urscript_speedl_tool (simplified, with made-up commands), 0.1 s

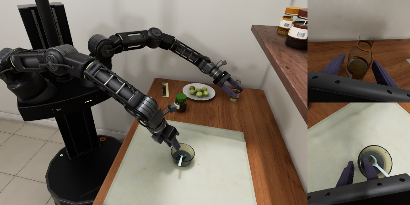R 81 613 562, 42 88 21, 71 -17 -68, 28. L 480 606 954, 68 44 -59, -65 0 -76, 76. Camera 1427, 0 58 82, 100 0 0

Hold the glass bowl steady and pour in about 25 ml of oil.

right: speedl(in_tool([0.000, 0.000, 0.000, 0.00, 0.00, 0.00]), a=5)
right: rq_move(202)
left: speedl(in_tool([0.000, 0.000, 0.000, 0.00, 0.00, 0.00]), a=5)
left: rq_move(90)
